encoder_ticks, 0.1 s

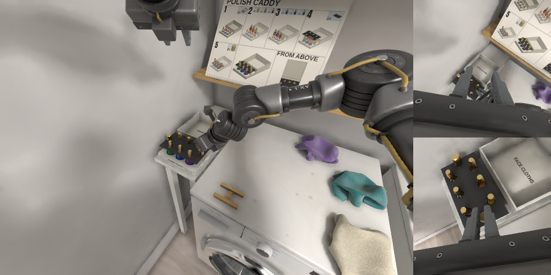R joints 103 16 -113 102 -41 -19 -47, 609 -7 105, 48 40 -78, 64 -77 0, 9. L joints 148 8 -105 100 -71 4 -3, 565 37 469, 78 -8 -63, -11 -99 -1, 35. Torso joints 703. Base. Head -3 41. Camera 134 -5 556, 75 -4 -66, -5 -100 0
3224,2232,767,3213,1578,1831,1512,9,3732,2143,858,3183,1240,2097,2018,35,703,0,0,2048,2014,2518

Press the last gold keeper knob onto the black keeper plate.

3252,2183,770,3141,1501,1953,1532,10,3731,2142,858,3183,1241,2097,2018,35,703,0,0,2048,2015,2517
